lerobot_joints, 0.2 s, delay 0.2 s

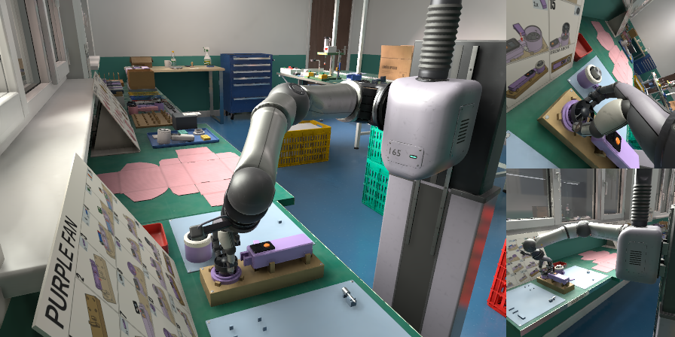R joints 98 4 58 51 98 104 -32, 564 -86 63, -1 0 -100, -29 -96 0, 39, tips 13 11 105, 20 62 105, 5 62 105, -8 34 55. Torso joints 664. Base. Camera 878 379 448, -59 -73 -35, -78 63 1
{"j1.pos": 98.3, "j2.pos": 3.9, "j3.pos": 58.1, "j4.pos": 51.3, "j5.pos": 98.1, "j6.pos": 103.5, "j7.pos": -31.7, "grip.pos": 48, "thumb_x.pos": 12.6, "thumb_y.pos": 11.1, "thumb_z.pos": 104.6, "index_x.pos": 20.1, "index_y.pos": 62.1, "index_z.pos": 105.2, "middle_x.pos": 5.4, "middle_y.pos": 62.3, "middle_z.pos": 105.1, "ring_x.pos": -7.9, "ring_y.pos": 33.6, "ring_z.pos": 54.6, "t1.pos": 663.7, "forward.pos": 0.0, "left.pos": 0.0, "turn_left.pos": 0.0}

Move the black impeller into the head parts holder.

{"j1.pos": 100.5, "j2.pos": 5.5, "j3.pos": 58.6, "j4.pos": 54.3, "j5.pos": 98.7, "j6.pos": 104.6, "j7.pos": -31.0, "grip.pos": 29, "thumb_x.pos": 13.7, "thumb_y.pos": 23.1, "thumb_z.pos": 103.5, "index_x.pos": 19.1, "index_y.pos": 57.2, "index_z.pos": 104.1, "middle_x.pos": 5.0, "middle_y.pos": 57.9, "middle_z.pos": 104.0, "ring_x.pos": -7.9, "ring_y.pos": 33.6, "ring_z.pos": 51.1, "t1.pos": 663.7, "forward.pos": 0.1, "left.pos": 0.2, "turn_left.pos": 0.0}
